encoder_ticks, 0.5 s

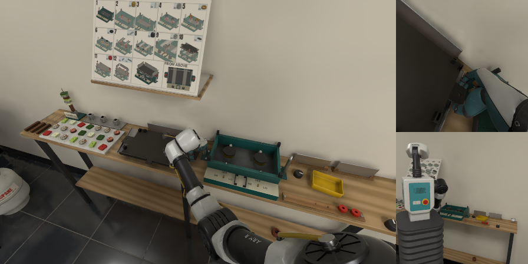R joints 30 -1 73 -27 -75 46, 583 -297 30, 0 0 -100, 71 -71 0, 45, tips 15 17 124, 24 76 125, 7 76 125, -10 40 62, -21 40 56. Torso joints 391. Base. Head -28 40. Camera 74 -43 662, 67 -36 -65, -47 -88 1
2387,2040,2875,1740,1191,2571,45,15,17,124,24,76,125,7,76,125,-10,40,62,-21,40,56,391,0,0,2048,1730,2502

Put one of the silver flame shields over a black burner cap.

2432,2011,2797,1705,1214,2598,30,17,38,120,23,63,123,6,64,122,-10,41,57,-21,41,52,391,0,0,2048,1730,2502
